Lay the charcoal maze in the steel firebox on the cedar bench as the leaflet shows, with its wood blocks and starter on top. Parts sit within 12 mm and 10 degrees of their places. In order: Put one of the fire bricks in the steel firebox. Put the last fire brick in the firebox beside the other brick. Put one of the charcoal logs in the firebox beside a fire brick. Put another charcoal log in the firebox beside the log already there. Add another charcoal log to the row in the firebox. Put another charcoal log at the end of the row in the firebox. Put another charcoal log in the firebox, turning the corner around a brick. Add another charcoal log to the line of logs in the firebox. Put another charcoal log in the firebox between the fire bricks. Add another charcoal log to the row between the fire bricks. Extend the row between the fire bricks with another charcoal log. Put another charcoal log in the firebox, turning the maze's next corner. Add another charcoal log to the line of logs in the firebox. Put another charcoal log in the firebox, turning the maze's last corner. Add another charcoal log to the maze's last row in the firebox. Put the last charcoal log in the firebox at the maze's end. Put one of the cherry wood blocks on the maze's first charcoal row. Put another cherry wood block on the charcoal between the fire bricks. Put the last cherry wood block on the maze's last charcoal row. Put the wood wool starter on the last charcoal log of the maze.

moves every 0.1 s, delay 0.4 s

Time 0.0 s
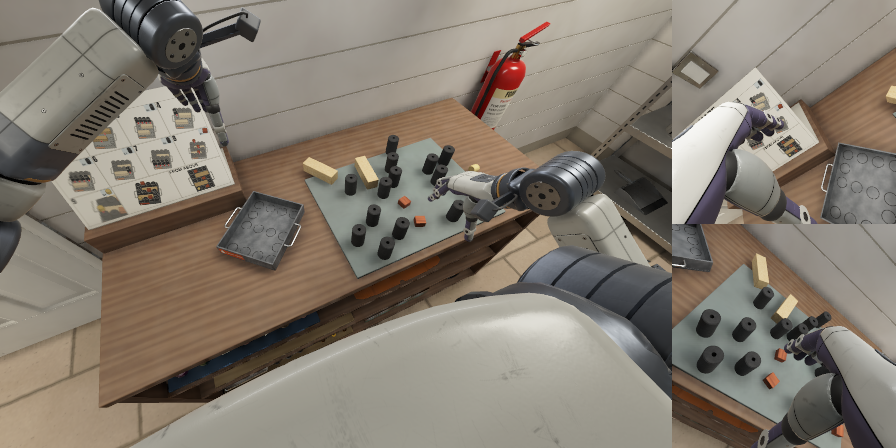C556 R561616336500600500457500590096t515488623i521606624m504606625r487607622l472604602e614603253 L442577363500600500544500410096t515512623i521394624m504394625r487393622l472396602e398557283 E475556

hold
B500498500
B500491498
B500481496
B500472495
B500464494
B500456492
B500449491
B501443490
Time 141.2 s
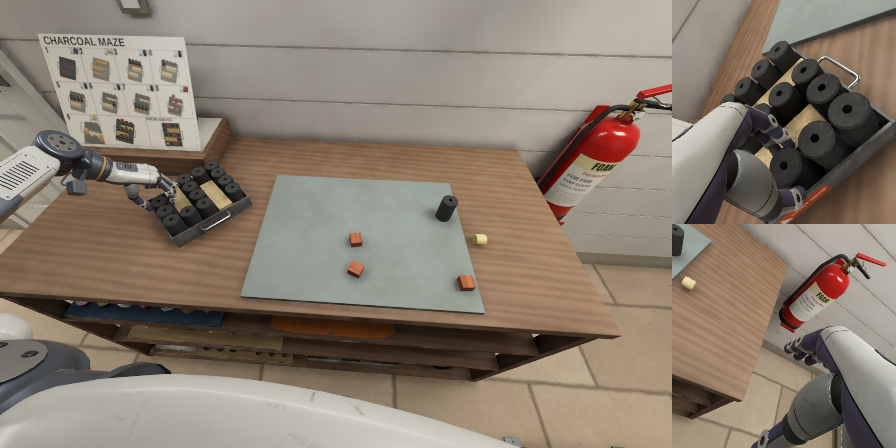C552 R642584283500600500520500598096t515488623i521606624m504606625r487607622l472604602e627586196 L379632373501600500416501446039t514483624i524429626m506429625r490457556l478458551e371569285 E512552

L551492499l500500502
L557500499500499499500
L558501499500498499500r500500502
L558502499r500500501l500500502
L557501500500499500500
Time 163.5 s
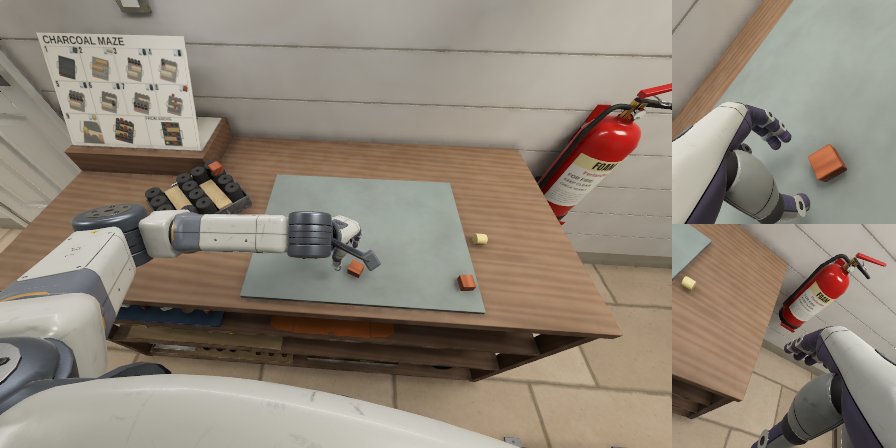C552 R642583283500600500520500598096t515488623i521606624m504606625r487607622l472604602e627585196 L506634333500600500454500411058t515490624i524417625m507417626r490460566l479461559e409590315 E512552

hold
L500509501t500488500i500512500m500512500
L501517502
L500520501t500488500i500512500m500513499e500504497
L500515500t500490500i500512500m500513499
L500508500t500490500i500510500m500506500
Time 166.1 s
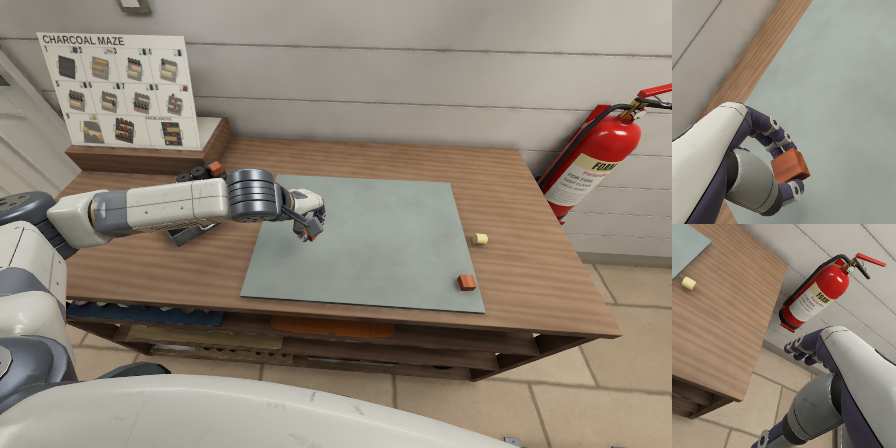C552 R642583283500600500520500598096t515488623i521606624m504606625r487607622l472604602e627585196 L481622344500600500446500416025t515475624i524435625m507435625r490458557l478459552e386575305 E512552

L449500524500505500500
L450500524500505500500
L449500524500505500500
L449500524500505500500
L449500524500505500500
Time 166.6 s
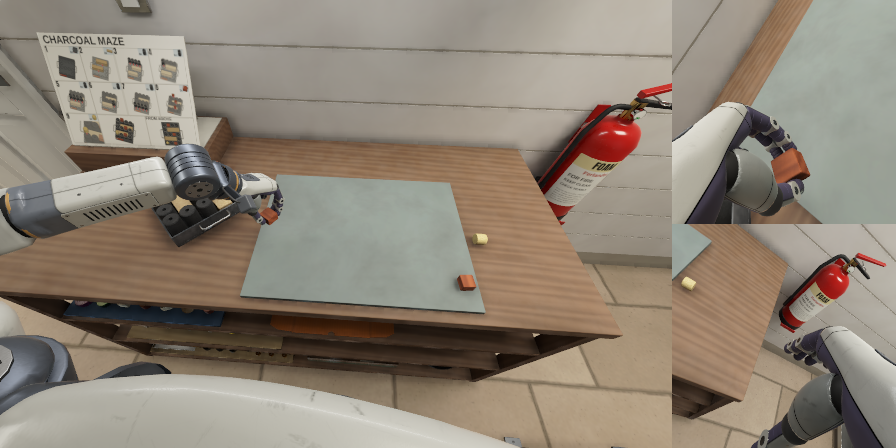C552 R642583283500600500520500598096t515488623i521606624m504606625r487607622l472604602e627585196 L455622356500600500439500421025t515475624i524435625m507435625r490457556l478458550e372564290 E512552

L450500524500505500500
L450500524500505500500e501498503
L450501524500505501500e502498504
L453500522501504501500
L464500517
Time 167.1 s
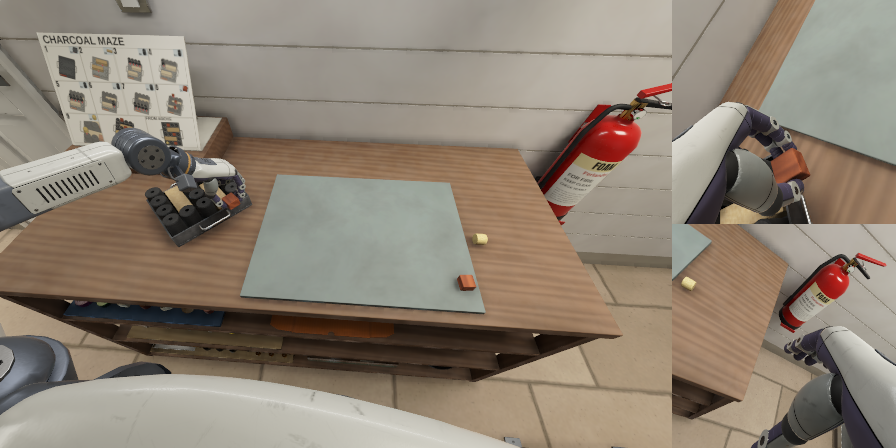C552 R642583283500600500520500598096t515488623i521606624m504606625r487607622l472604602e627585196 L430622368500600500432500427025t515475624i524435625m507435625r490457555l478458550e368560283 E512552

L474500512500501500500
L487500506
hold
hold
hold
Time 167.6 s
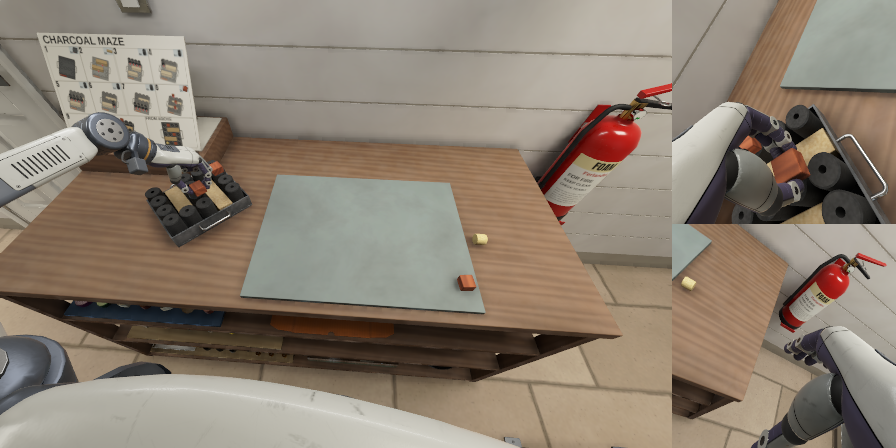C552 R642583283500600500520500598096t515488623i521606624m504606625r487607622l472604602e627585196 L406622378500600500427500431025t515475624i524435625m507435625r490457555l478458550e369560285 E512552

L500505500
L499510501
L499512501
L500510500500501500500
hold
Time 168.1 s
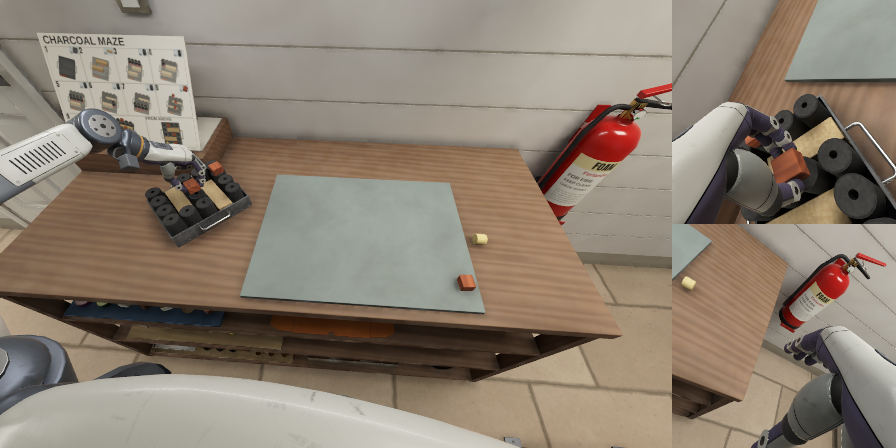C552 R642583283500600500520500598096t515488623i521606624m504606625r487607622l472604602e627585196 L403622380500600500427500432025t515475624i524435625m507435625r490457555l478458550e370560287 E512552

hold
L500501500
hold
hold
L500500500t501491498i499505499m500505499
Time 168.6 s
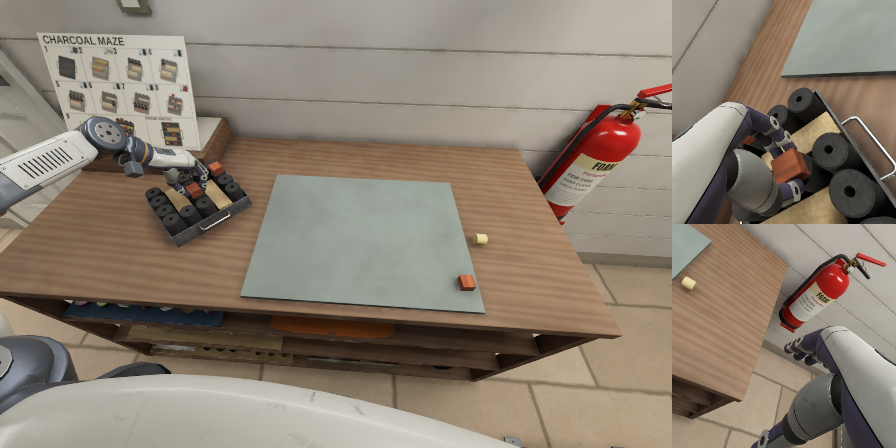C552 R642583283500600500520500598096t515488623i521606624m504606625r487607622l472604602e627585196 L403626380500600500426500432025t515475624i524435625m507435625r490456555l478458550e371562287 E512552

Lt499500500i500501500m500501500
L500499500t500502500i500498500m500498500
L500497500t500504500i500496500m500496500
L500489500t500509500i500487500m500488500r500501502l500501501
L503481499t500514500i500483500m500483500r500504504l501502505
L519481494t500510500i500487500m500487500r500501505l500501504
L538487487500501500500r500501503l501501506
L551496482500503500500m499499500r500499504
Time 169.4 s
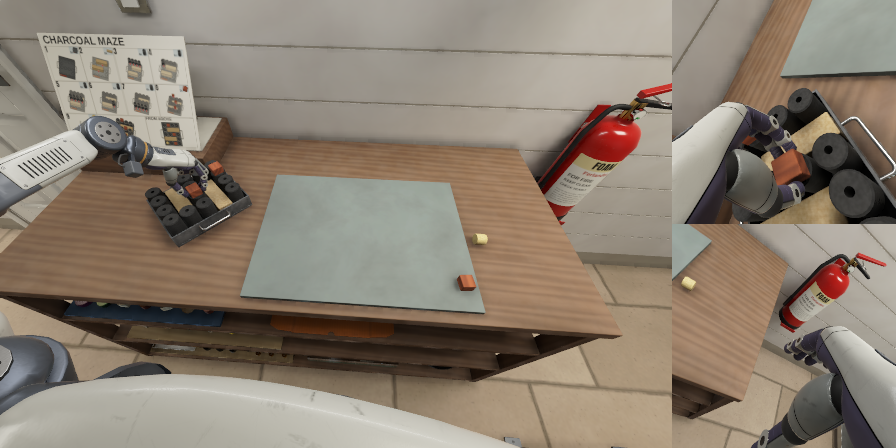C552 R642583283500600500520500598096t515488623i521606624m504606625r487607622l472604602e627585196 L403626380500600500426500432030t515478625i524433626m507433625r490457555l478458550e370562287 E512552

L555502481500505500500r500500504l501501504
L556506480500507500500
L556506480500507500500
L556506480500508500500t500499500r500500502e508506513
L557506480499508499500r500501501e510506516
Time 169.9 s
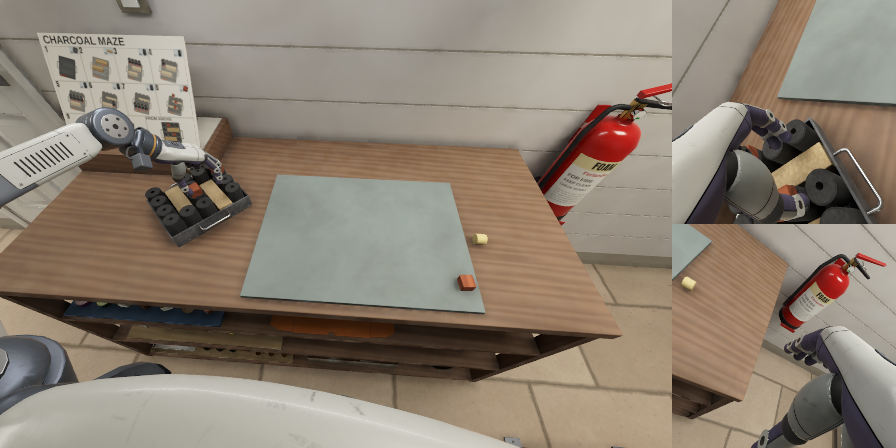C552 R642583283500600500520500598096t515488623i521606624m504606625r487607622l472604602e627585196 L415619376500600500425500434058t515490625i524417626m507417625r490459561l479460557e369560286 E512552

L556505481500508499500r500501501
L555506481500507500500r500501501
L556506481500507500500
L556506480500508500500
L556505480500508500500
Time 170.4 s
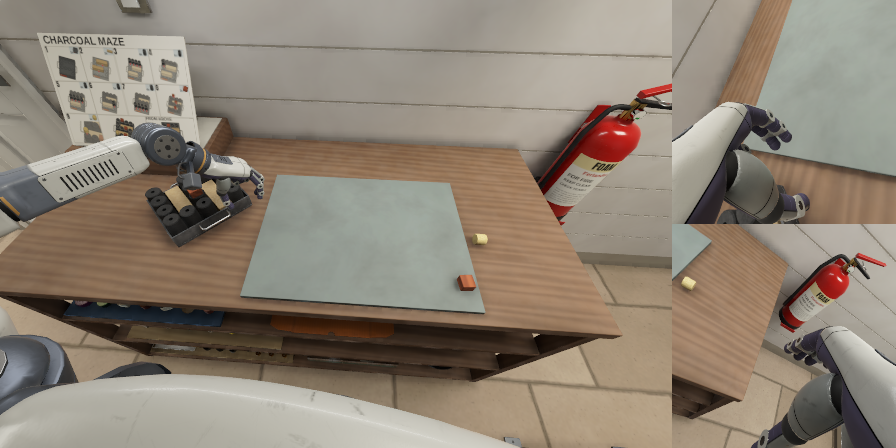C552 R642583283500600500520500598096t515488623i521606624m504606625r487607622l472604602e627585196 L444622366500600500417500444058t515490625i524417626m506417625r490459565l479461559e373563291 E512552

L555505481500508500500e526512526
L556505481500508499500e529513526
L556505481500508499500e533513526
L556506480500507500500e535514525
L556506480500507500500
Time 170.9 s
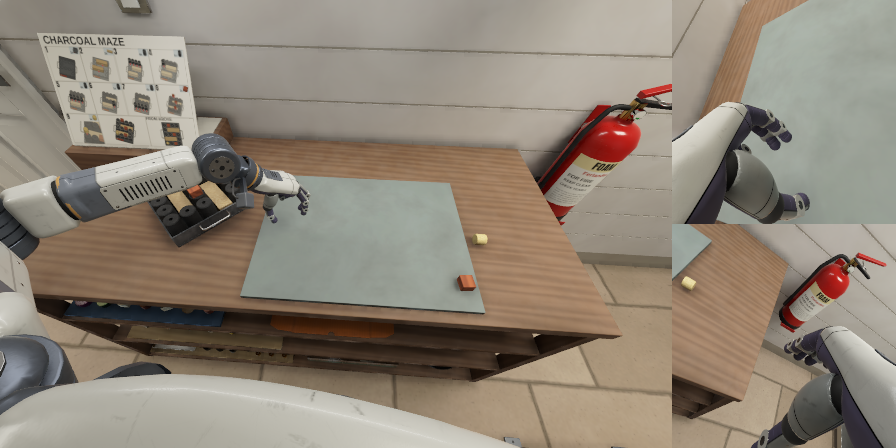C552 R642584283500600500520500598096t515488623i521606624m504606625r487607622l472604602e627585196 L472625357500600500411500455057t515489625i524417626m506417625r490460566l479461559e382570302 E512552

L555506480500507500500
L556505480500508500500
L556505480500508500500
L557505480500508499500
L556506480500507500500e550508514
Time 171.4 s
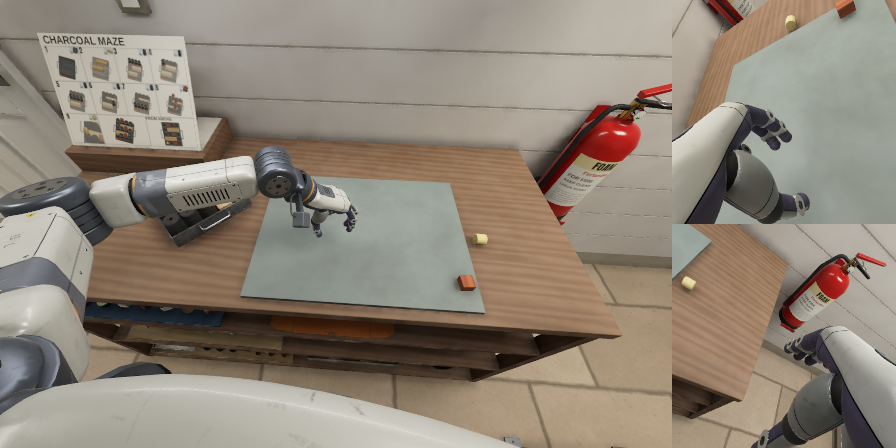C552 R642583283500600500520500598096t515488623i521606624m504606625r487607622l472604602e627585196 L500627347500600500406500467057t515489625i524417626m506417625r490460566l479461559e399576315 E512552

L555506481500507500500e551507511
L556505481501508500500e553506508
L555505481501508499500e553506504
L556505480500508499500e555504501
L556505480500507499500e555503498
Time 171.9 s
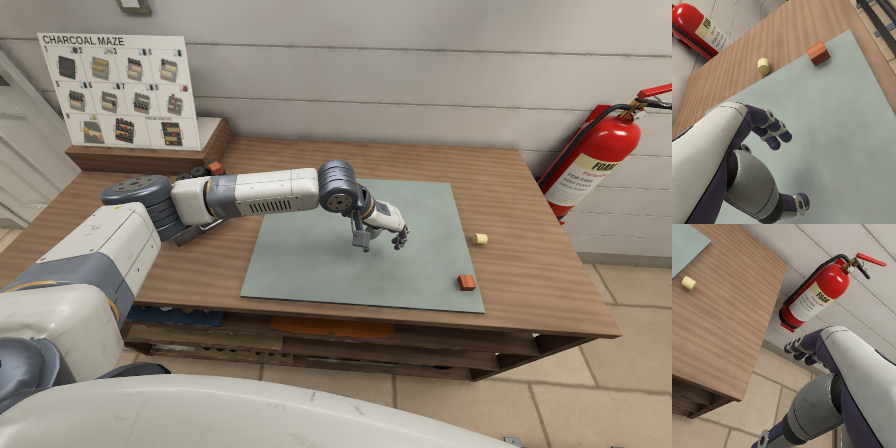C552 R642583283500600500520500598096t515488623i521606624m504606625r487607622l472604602e627585196 L528630337500600499402499480057t515489625i524417626m506417625r490460566l479461559e423583324 E512552

L555505480500505500500
L552505482501504500500
L542504485
L529503489500501499500
L514502495
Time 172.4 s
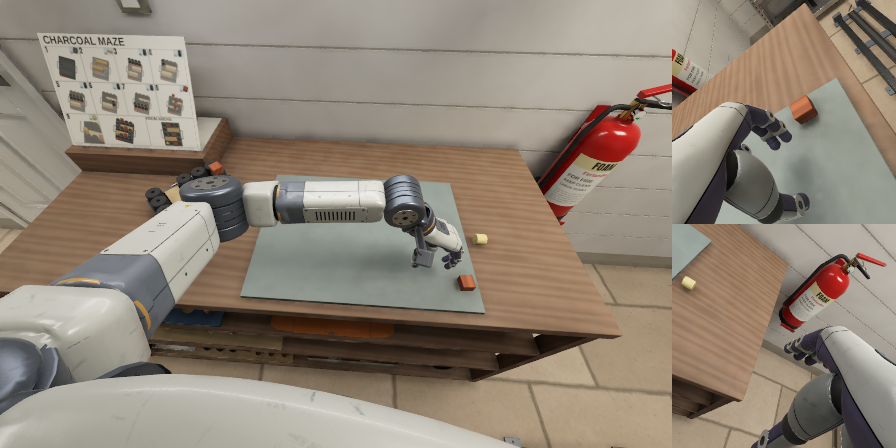C552 R642584283500600500520500598096t515488623i521606624m504606625r487607622l472604602e627585196 L557633328500600500400500494057t515489625i524417626m506417625r490460566l479461559e451585326 E512552

L505501499
L500500500
hold
hold
L501508500t500488500i499512500m500512500
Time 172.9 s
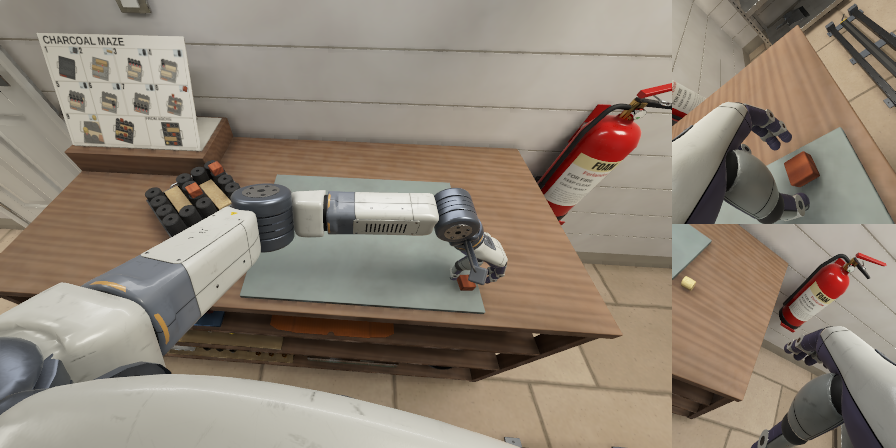C552 R642583283500600500520500598096t515488623i521606624m504606625r487607622l472604602e627585196 L575635321499600500400499498057t515489625i524417626m506417625r490460566l479461559e469586323 E512552

L502516500
L502519500t500489500i500512500m500512500
L501514500t500489500i500513500m500512500
L500508500t500490500i500506500m500506500
Lt500496500i500507500m500506500
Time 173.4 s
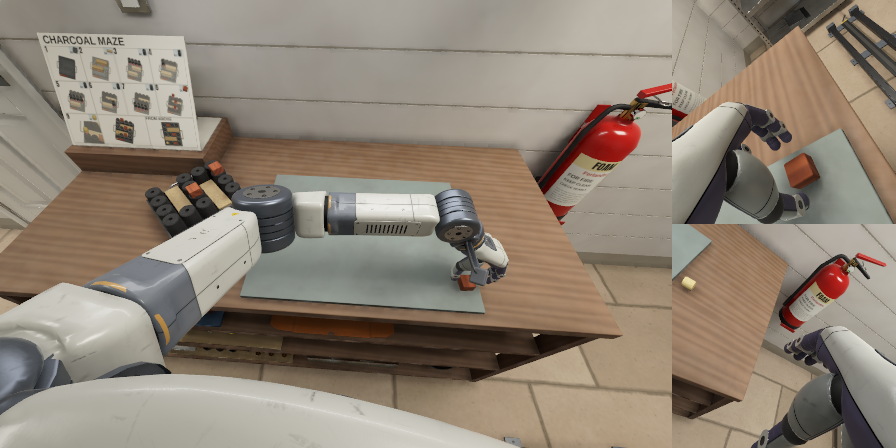C552 R642583283500600500520500598096t515488623i521606624m504606625r487607622l472604602e627585196 L576636321500600500400500497053t515487625i524419626m506420626r490460566l479461559e469586322 E512552

Lt501495498i499504498m500503498r500500499
Lt501488496i499507497m500506497r500500497l500500498
Lt502481494i499509497m500508496
L500499500m500507497r500500497l501500497
L500492500i499509498m500508497r500500497
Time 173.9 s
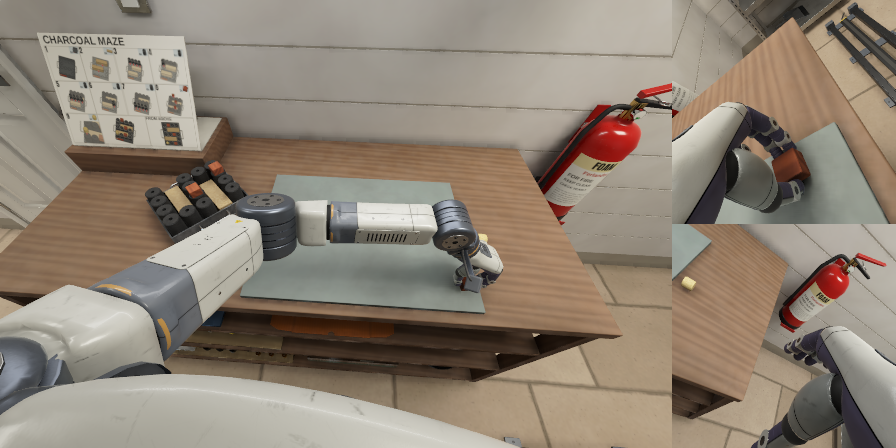C552 R642583283500600500520500598096t515488623i521606624m504606625r487607622l472604602e627585196 L576641321500600500400500497027t515475625i524433626m506433626r490460566l479461559e470589321 E512552

L499483500l501499498
L493470502i498510497r500500497l500500498
L484461504e484480514
L470462507500499500500r499500497l500500498e471480517
L458470510500497500500
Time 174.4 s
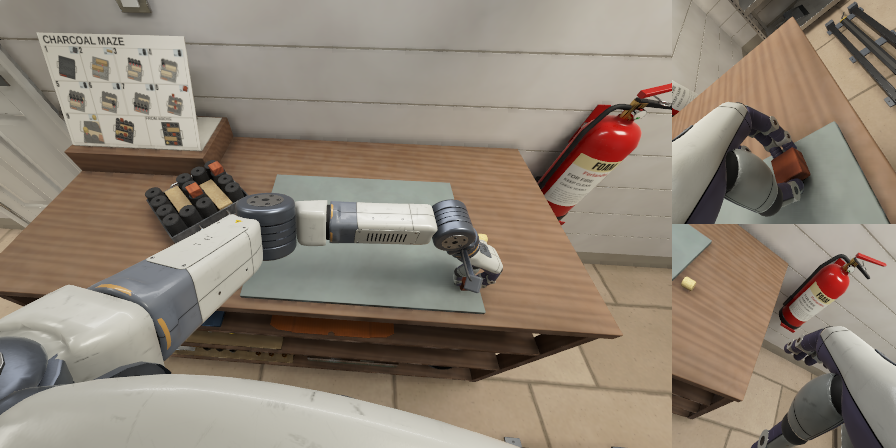C552 R642583283500600500520500598096t515488623i521606624m504606625r487607622l472604602e627585196 L576641321500600500400500497025t515474624i524434626m506434625r491460562l479461556e470589321 E512552

L448482512500496501500
L444489514500495500500r500499498l500499498
L443496514499494500500
L444499513499493501500
L444500513499493501500r500498499l500499499
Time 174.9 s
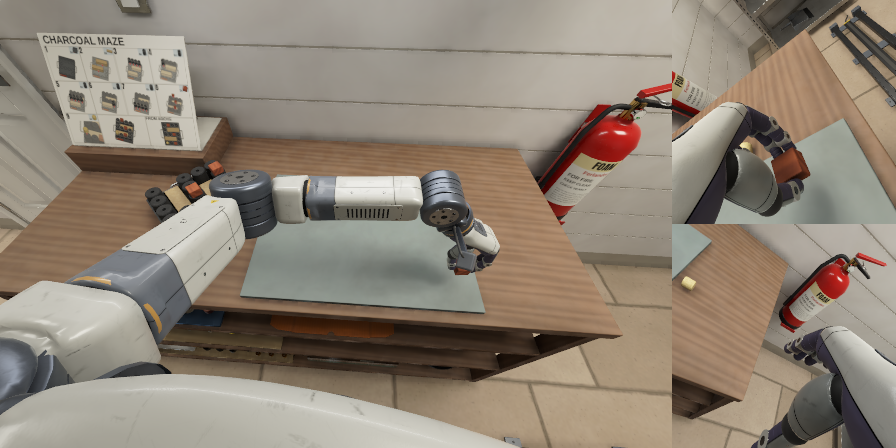C552 R642583283500600500520500598096t515488623i521606624m504606625r487607622l472604602e627585196 L565625324500600500400500496025t515474624i524434625m507434625r490460558l479460553e459581327 E512552

L443500514500493501500e444494491
L443501514500493500500e444492487
L444500513500493500500
L443501513499493501500
L444500514499493501500
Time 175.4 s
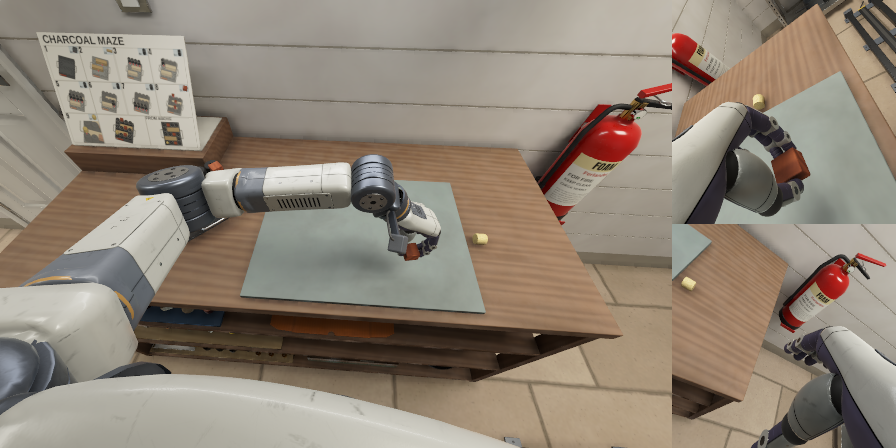C552 R642583283500600500520500598096t515488623i521606624m504606625r487607622l472604602e627585196 L537621330500600500401500485025t515474624i524434625m507434625r490459556l478459551e431580327 E512552

L444500514500493500500
L444500514500493500500
L444500513500493500500
L443501514500493501500
L445500514500493501500
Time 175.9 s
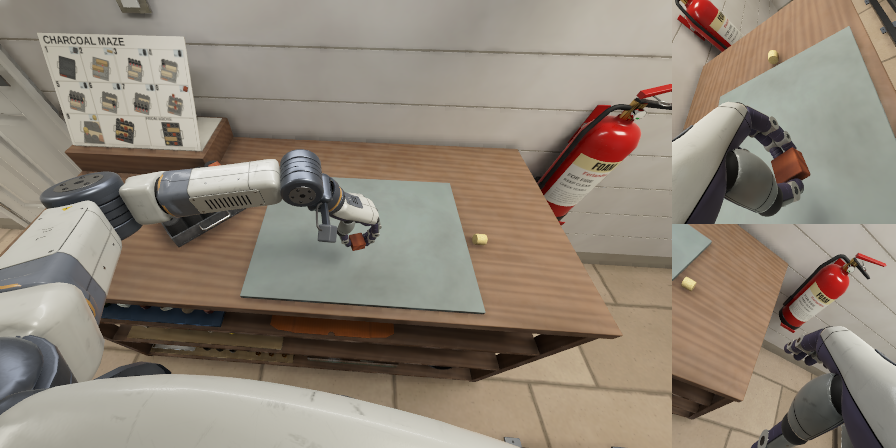C552 R642584283500600500520500598096t515488623i521606624m504606625r487607622l472604602e627585196 L508622337500600500404500473025t515474624i524434625m507434625r490458556l478458551e403577318 E512552

L444500514499493500500
L443500514499493500500e470479467
L443500514500493500500e474478468
L444500514500493501500
L444500513500493501500
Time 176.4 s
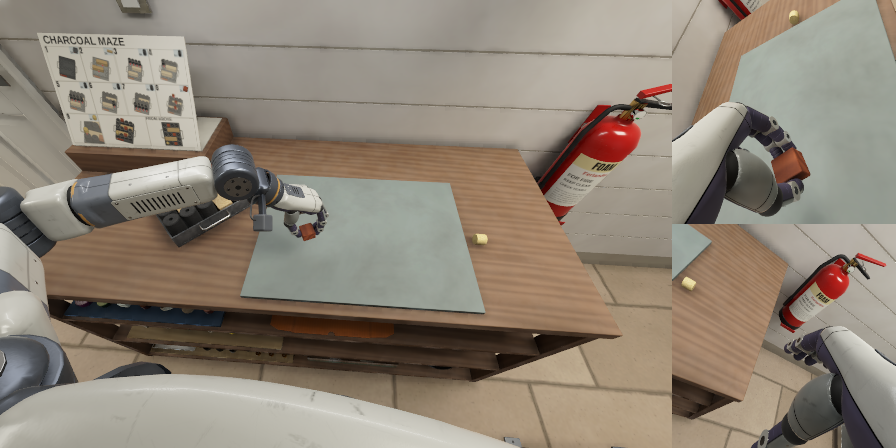C552 R642584283500600500520500598096t515488623i521606624m504606625r487607622l472604602e627585196 L480622344500600501408500461025t515474624i524434625m507434625r490458556l478458551e382570302 E512552

L444500514500493500500
L444500514500493500500
L443500514500493500500
L444500513500493501500
L444500513500493501500
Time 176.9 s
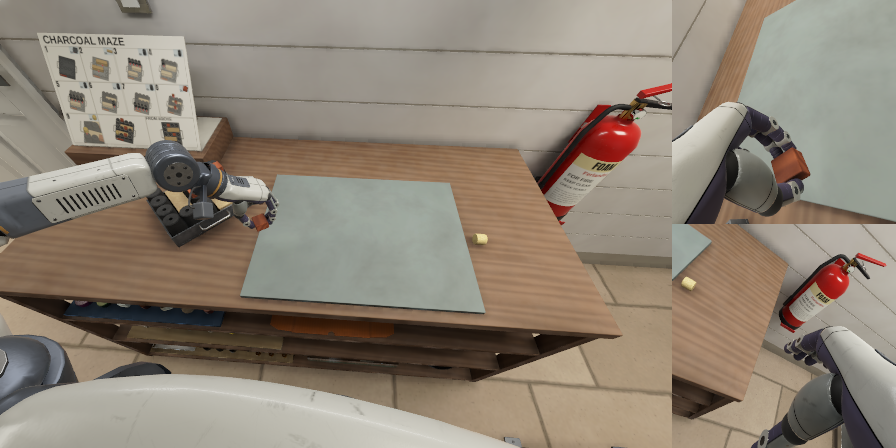C552 R642583283500600500520500598096t515488623i521606624m504606625r487607622l472604602e627585196 L451622350500600500413500450025t515474624i524434625m507434625r490458556l478458551e369560286 E512552

L445500513500493500500
L443500514500493500500
L443500514500494500500
L445500513500496500500
L448500513500496501500
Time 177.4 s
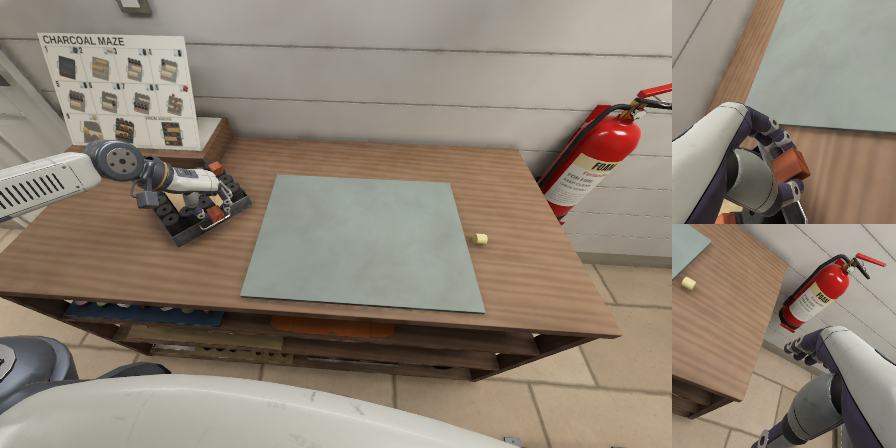C552 R642583283500600500520500598096t515488623i521606624m504606625r487607622l472604602e627585196 L423622357500600500420500440025t515474624i524434625m507434625r490458556l478458551e365554275 E512552

L458500510
L471500507
L485500504
L495500501500500500500
L500500500
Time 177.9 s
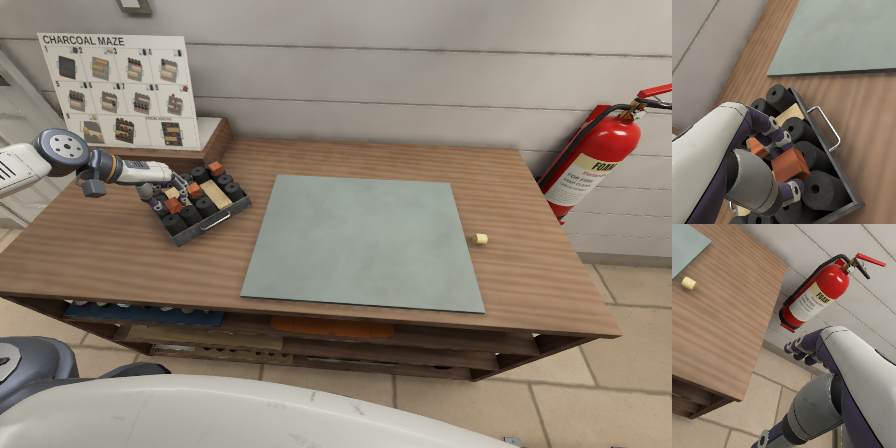C552 R642583283500600500520500598096t515488623i521606624m504606625r487607622l472604602e627585196 L395622363500600500426500432025t515474624i524434625m507434625r490458556l478458551e364552272 E512552

hold
hold
L501505500500501500500
L500510500
L500512500500501500500
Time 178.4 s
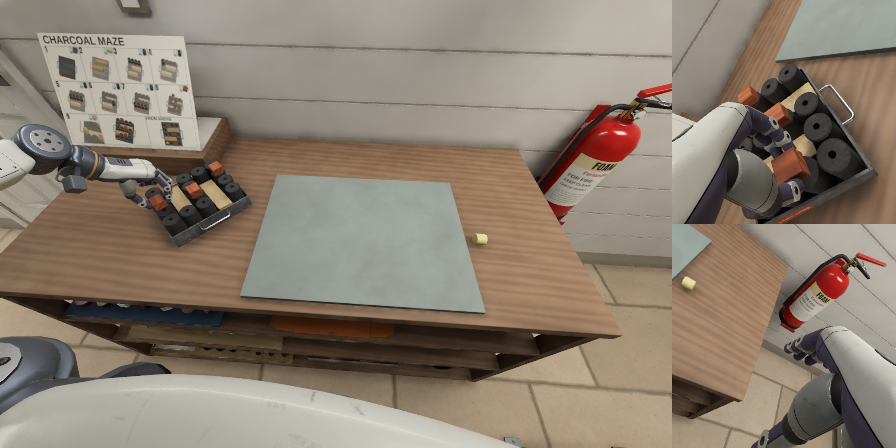C552 R642583283500600500520500598096t515488623i521606624m504606625r487607622l472604602e627585196 L387622365500600500427500432025t515474624i524434625m507434625r490458556l478458551e364553272 E512552

L500510500
hold
hold
hold
hold
Lt501491498i500504499m499504499
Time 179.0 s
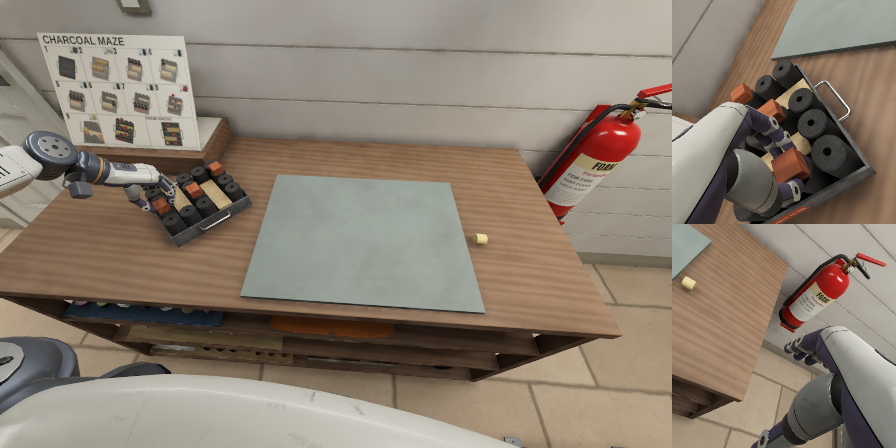C552 R642583283500600500520500598096t515488623i521606624m504606625r487607622l472604602e627585196 L387626365500600500426500433025t515474624i524434625m507434625r490458556l478458551e364554273 E512552

L500500500t499500500i500501500m500501500
L500499500t500502500i500498500m500498500
L500498500t500504500i500496500m500496500
L499492500t500509500i500488500m500488500r500501502l500501501
L500485500t500518500i500480500m500480500r500503503l501503503
L500474500t500514500r500501506l501502505
L501465500m500491500r500501504
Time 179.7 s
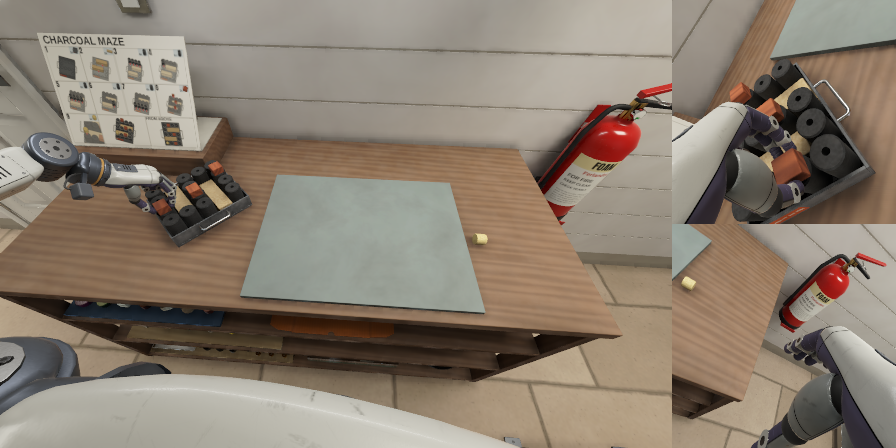C552 R642583283500600500520500598096t515488623i521606624m504606625r487607622l472604602e627585196 L387626365500600500426500433028t515477624i524434626m506434625r490458556l478458551e364554274 E512552

L500461500i500498500r500500503l500500502
L500461500r500500502l500500502
L500469500r500500502
L500479501r500500502
L500490500r500500502l500500502
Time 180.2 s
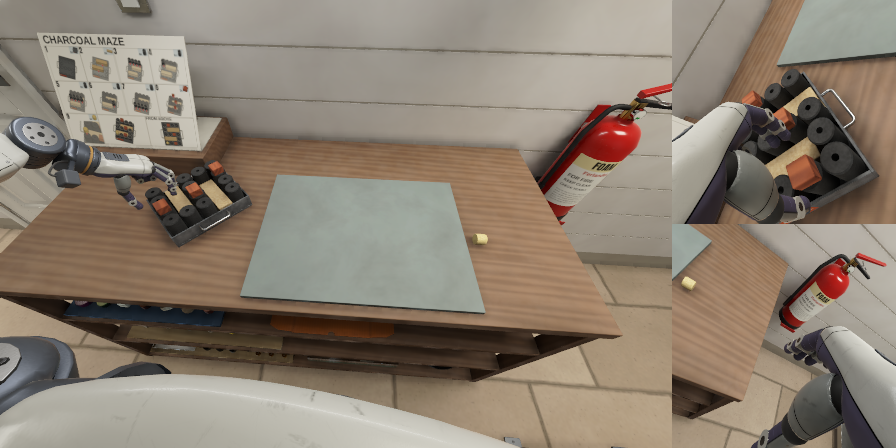C552 R642583283500600500520500598096t515488623i521606624m504606625r487607622l472604602e627585196 L387616365500600500426500433065t515493624i524413626m506413625r490460561l479461555e364552272 E512552

Lr500500502
hold
Lr500500501l501500501
hold
B500503504
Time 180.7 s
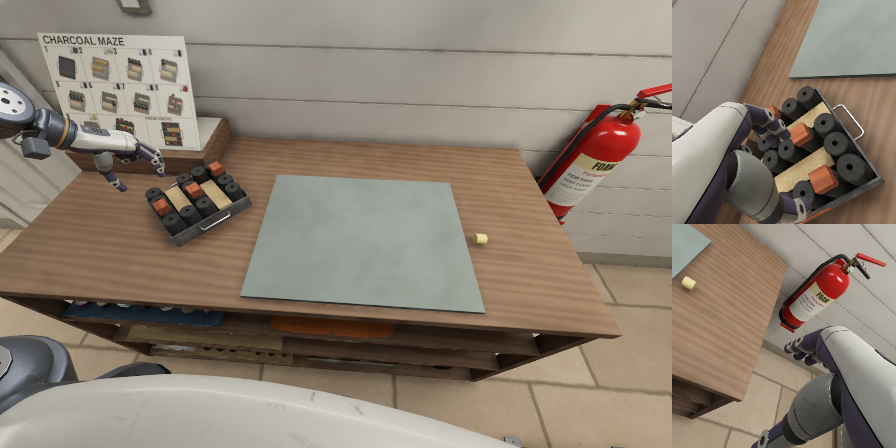C552 R642583283500600500520500598096t515488623i521606624m504606625r487607622l472604602e627585196 L387603365500600500426500433065t515494624i524413626m507413626r490460564l478461558e363550270 E512552

B499511515
B497521531
B496532546
B496540557
B497546565
B500549570
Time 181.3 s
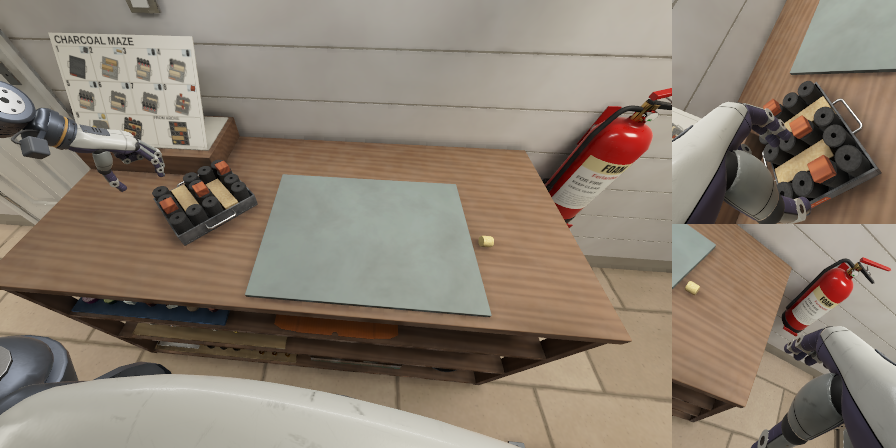C552 R641584283499600500520500598096t515488623i521606624m504606625r487607622l472604602e626585194 L386602365499600500426499433065t515494624i524413626m507413626r490460566l479461559e363550272 E512552

B502548570
B504544564
B506538555
B506530544
B504519530
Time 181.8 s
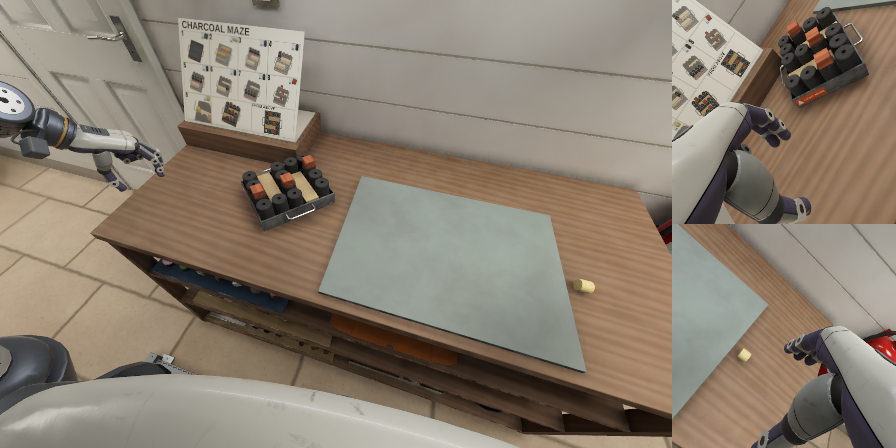C552 R642583283500600500520500598096t515488623i521606624m504606625r487607622l472604602e629585192 L387602365500600500426500433065t515494624i524413626m507413626r490460566l479461559e367550273 E512552

B502508514
hold
hold
hold
hold
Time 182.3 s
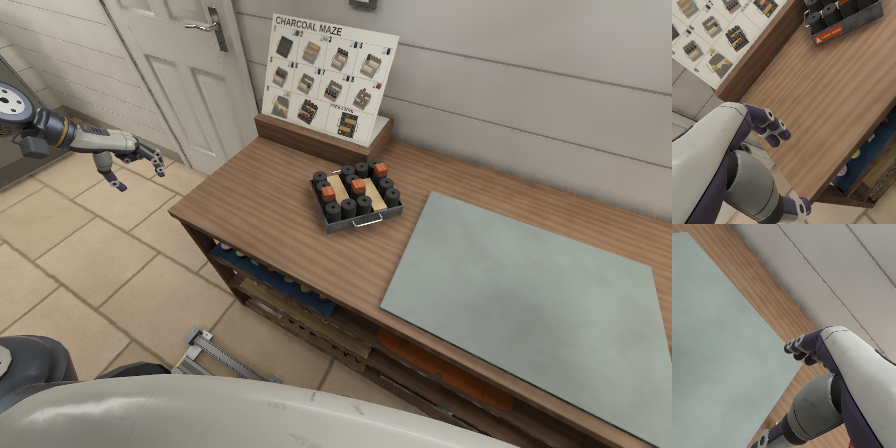C552 R642583283500600500520500598096t515488623i521606624m504606625r487607622l472604602e629585194 L387603365500600500426500433065t515494624i524413626m506413626r490460566l479461559e365550270 E512552

hold
hold
hold
hold
hold
